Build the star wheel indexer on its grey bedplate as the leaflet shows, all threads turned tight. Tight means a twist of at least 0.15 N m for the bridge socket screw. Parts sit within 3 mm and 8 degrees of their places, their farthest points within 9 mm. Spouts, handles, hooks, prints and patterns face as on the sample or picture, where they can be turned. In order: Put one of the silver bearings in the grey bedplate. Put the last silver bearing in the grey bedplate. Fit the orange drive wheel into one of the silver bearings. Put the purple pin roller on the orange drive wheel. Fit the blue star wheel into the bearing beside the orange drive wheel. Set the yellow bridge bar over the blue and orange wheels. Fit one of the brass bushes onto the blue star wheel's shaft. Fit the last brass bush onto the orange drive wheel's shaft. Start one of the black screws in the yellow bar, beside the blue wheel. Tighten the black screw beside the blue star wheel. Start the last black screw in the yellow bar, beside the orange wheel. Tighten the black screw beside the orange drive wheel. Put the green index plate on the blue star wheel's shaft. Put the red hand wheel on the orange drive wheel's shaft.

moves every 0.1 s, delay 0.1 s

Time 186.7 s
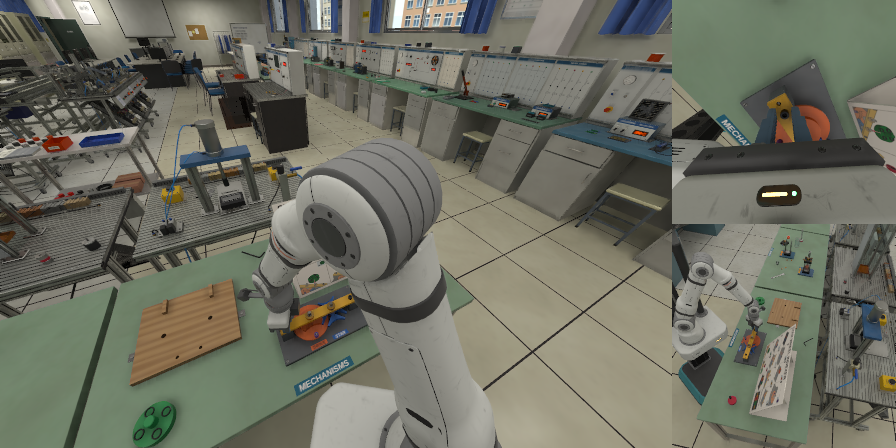C541 R462666321500600500487500599021e504532286

R501500500500443500500
R501500500500443500500
R500500500500443499500
R499500500500443499500
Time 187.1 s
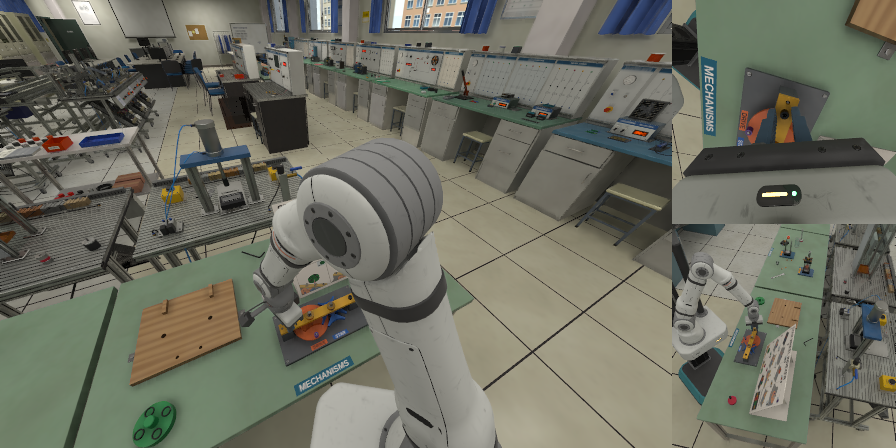C541 R462666321500600500420500560021e505532286

R499500500500443500500
R500500500500443500500
R501499500500444500500
R500499500500444500500
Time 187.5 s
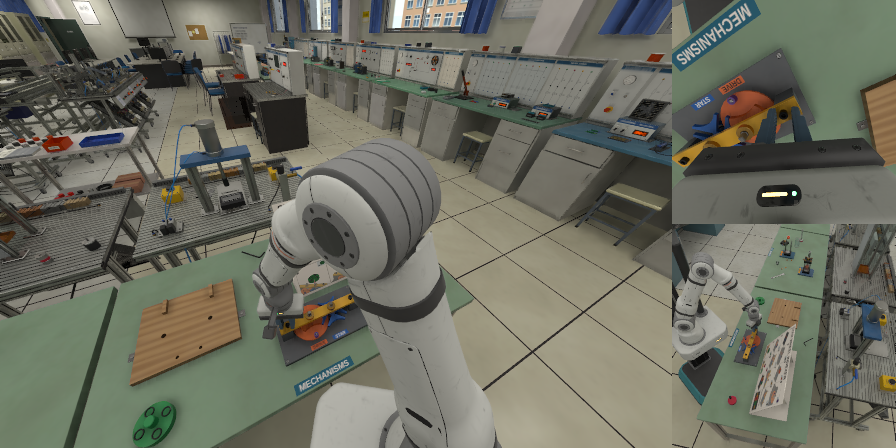C541 R462666322500600500401500485021e504532286

R500500500500443500500
R500500500500443500500
R500500500501443500500
R500500500501443500500
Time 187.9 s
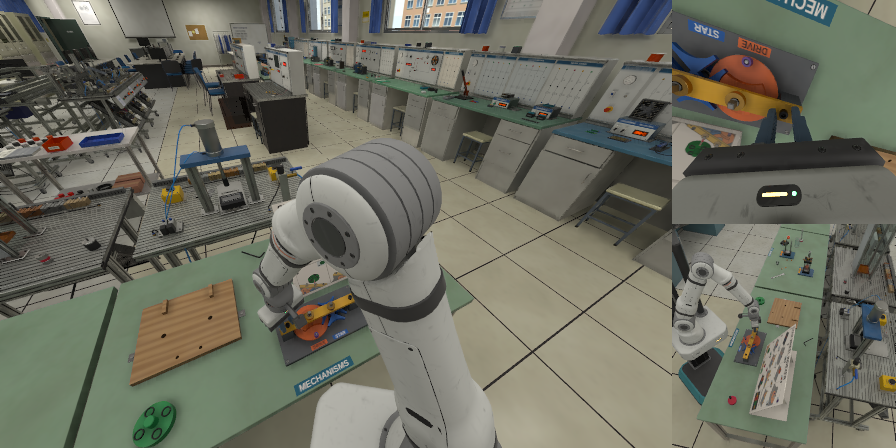C541 R462666321500600500442500419021e504532286

R500500500500443500500
R500500500500443499500
R500500500500443500500
R500500500500443500500
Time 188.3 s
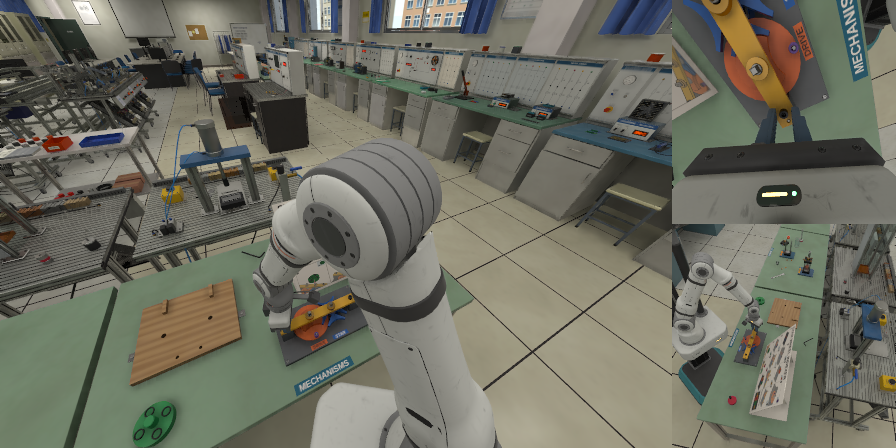C541 R462666322500600500517500402021e504532286

R501499500500455500500
R500499500501476500500
hold
R500500500500500500500
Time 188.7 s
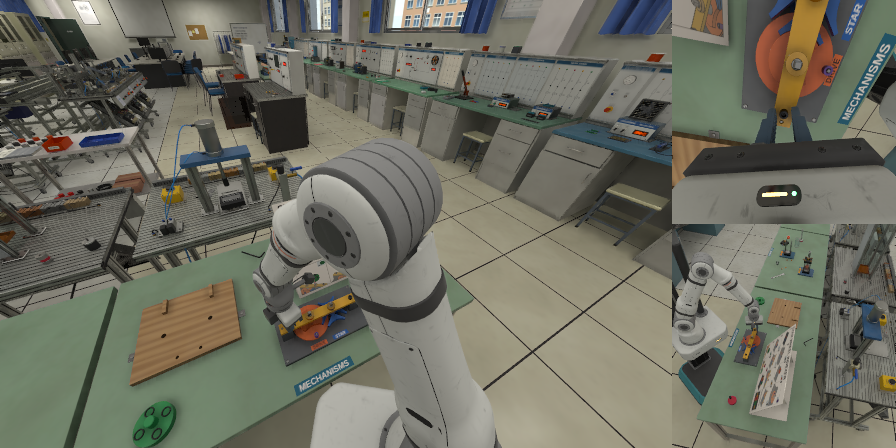C541 R462665322500600500570500429021e504532286

hold
hold
R500500500500500500479
hold
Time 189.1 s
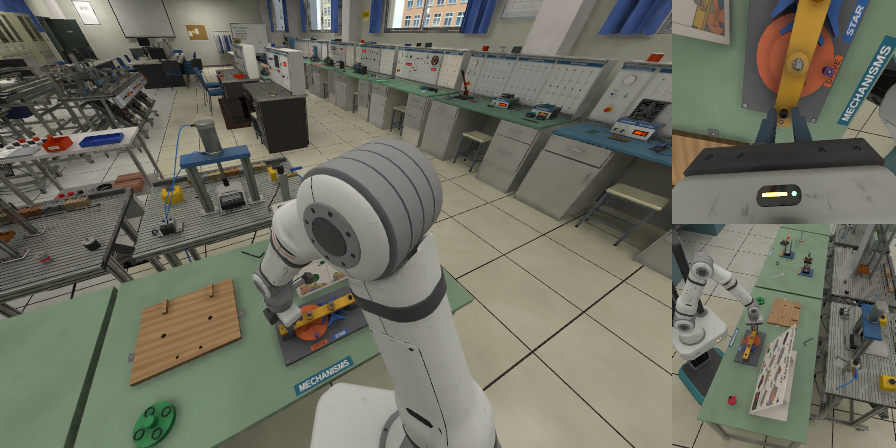C541 R462666322500600500570500429021e504532286

hold
hold
hold
hold
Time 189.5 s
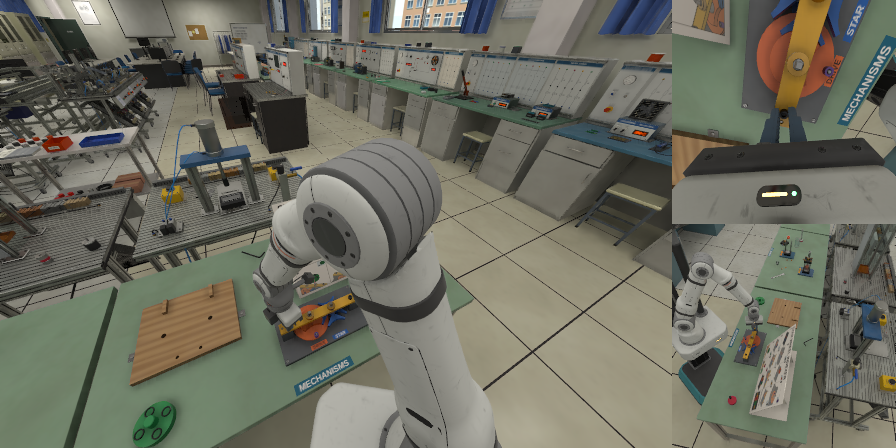C541 R462666322500600500571500429012e504532286

R500500500500512500500
R500500500500533500500
R500500500500551500500
R500500500500557500500
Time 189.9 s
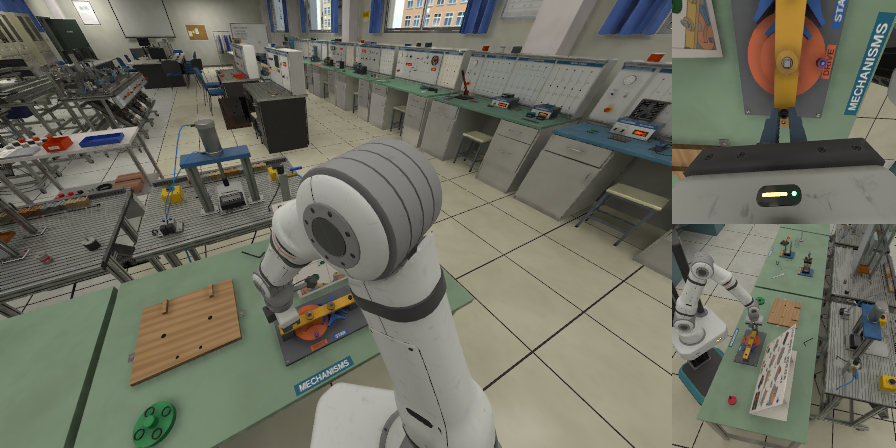C541 R462666322500600500548500412012e504532286

R500500500500557500500
R500500500500557500500
R500500499500558500500
R500500499500558501500
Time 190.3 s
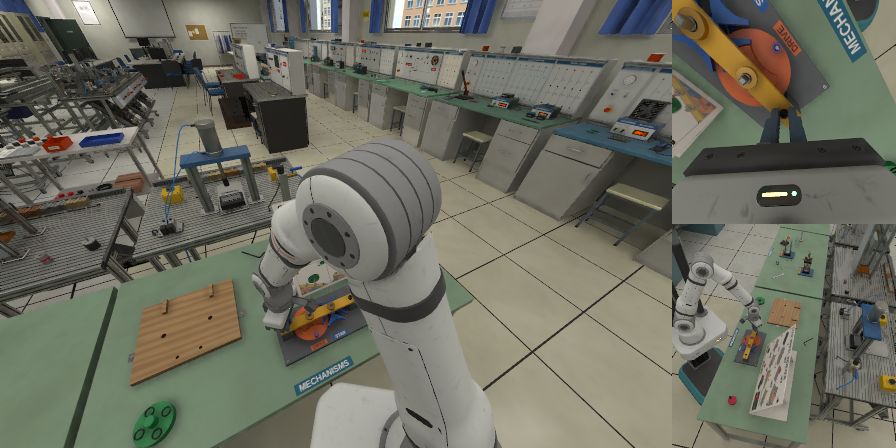C541 R462666322500600500472500404012e504532286

R501500499499558501500
R501500499499558501500
R500500499499558500500
R500500500500558500500
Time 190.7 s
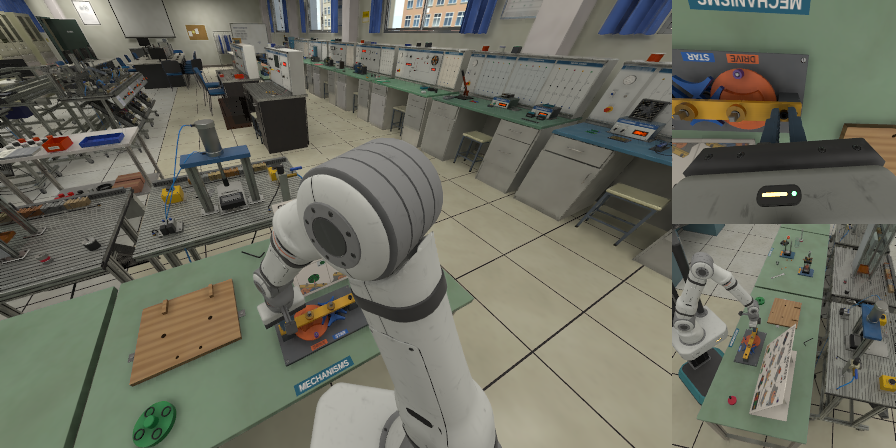C541 R462666322500600500411500454012e504532286

R500500500500558500500
R500500500500558500500
R500500500500558500500
R500500500500557500500
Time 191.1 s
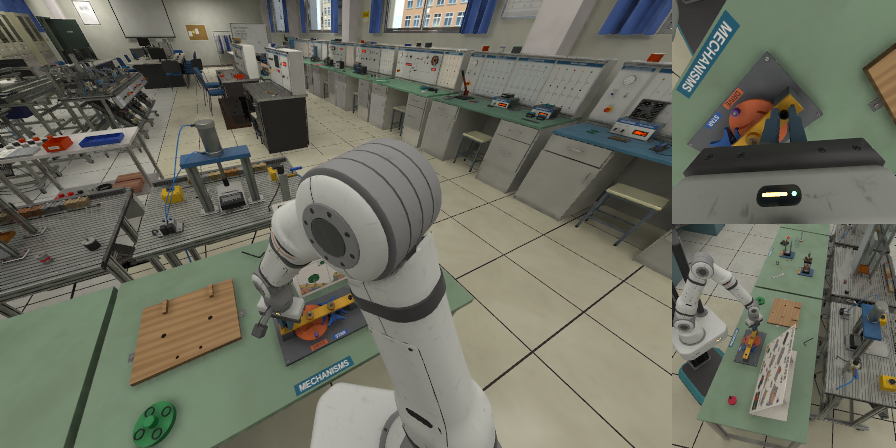C541 R462666322500600500405500531012e504532286

R500500500500557501500
R500500500500558501500
R501500500500558500500
R501500500499558500500
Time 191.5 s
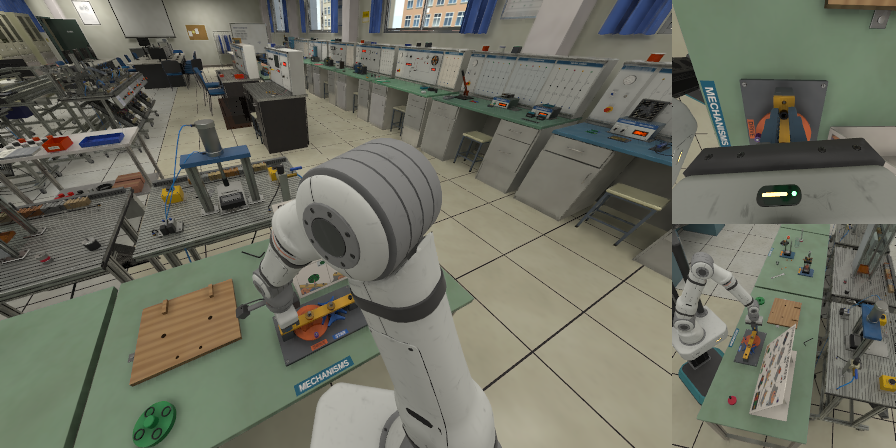C541 R462666322500600500456500590012e504532286

R500499500500558500500
R500499499500558500500
R500499499500546500500
R500500499500525500500
